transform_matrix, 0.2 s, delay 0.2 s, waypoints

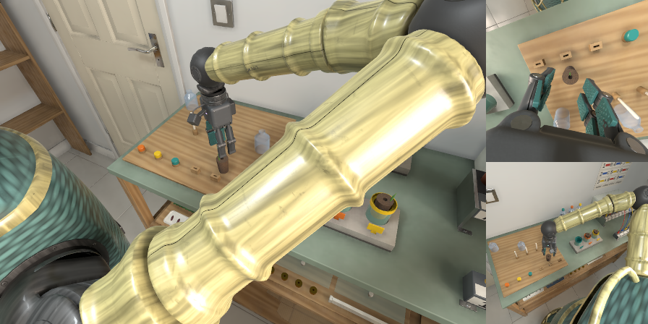R 546 -13 124, 1 -2 -100, 43 90 -1, 53. Camera 120 -429 627, 56 45 -70, 59 -81 -5
matrix: -0.904 0.428 0.007 0.546 0.428 0.904 -0.019 -0.013 -0.015 -0.014 -1.000 0.124; gripper: 0.053

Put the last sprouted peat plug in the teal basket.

matrix: -0.904 0.428 -0.001 0.545 0.428 0.904 -0.001 -0.006 0.001 -0.001 -1.000 0.120
